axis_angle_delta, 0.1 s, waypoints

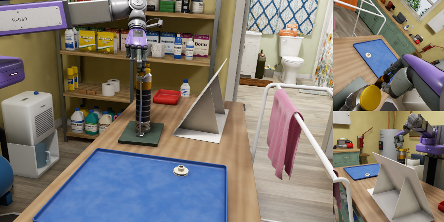R 628 163 285, -1 0 -100, 30 -95 0, 20, tips 14 29 122, 24 64 123, 6 63 122, -8 29 72, -16 31 62. Base. Camera 908 -838 503, -17 92 -34, 98 19 5

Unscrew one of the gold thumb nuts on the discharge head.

position: 0.0 0.1 0.0; rotation: 0.01 -0.02 1.00 28.1; gripper: 0.5; thumb: 0.2 1.1 -0.3; index: -0.1 -0.8 -0.2; middle: 0.0 -0.4 -0.1; ring: 0.0 -0.1 -0.4; little: 0.0 -0.1 -0.3
base: 0.0 -0.1 0.0
